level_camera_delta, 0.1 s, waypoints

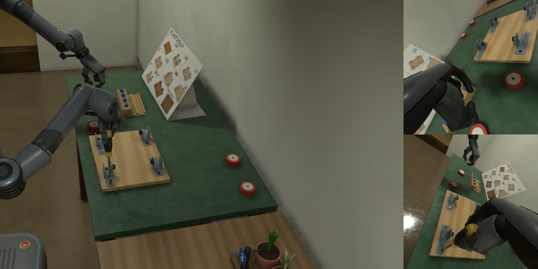R -234 981 1320, 0 100 -3, 6 3 100, 24, tips 20 27 126, 25 67 126, 6 67 121, -14 43 56. L -370 1076 1813, 1 100 1, -95 0 32, 8, tips 17 -29 107, 25 -64 109, 6 -44 75, -13 -40 67. Base. Camera 2022, 5 58 81, 100 -9 0

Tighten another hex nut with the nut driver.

R501499499500465501486t505542482i498477491m500481491r500500500 L500500500499498500501t500501500i500500500m500500499r500500500 B500500500
